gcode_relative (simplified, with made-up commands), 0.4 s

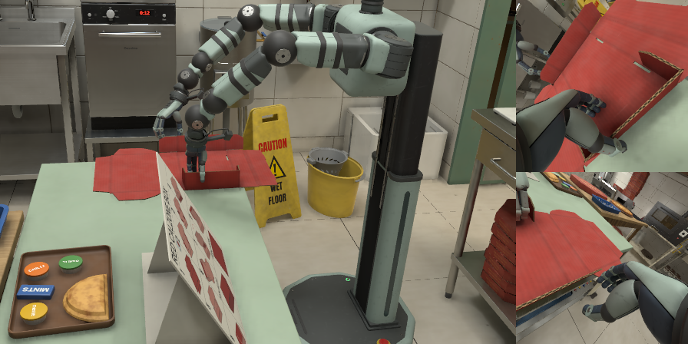R 618 -179 901, -11 28 -95, 93 38 1, 43, tips 12 11 104, 18 67 105, 3 67 105, -11 68 102. L 556 102 888, -2 33 -94, -4 94 33, 64, tips 13 1 104, 19 -75 107, 3 -77 105, -10 -76 102. Base. Camera 742 1654 1674, -20 -88 -44, -98 20 5

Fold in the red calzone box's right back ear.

T1 G91 G1 X2.3 Y22.0 Z-11.1 A-0.6 B-0.3 C1.8 S43.5
T2 G91 G1 X0.0 Y0.0 Z0.0 A0.0 B0.0 C0.0 S66.6
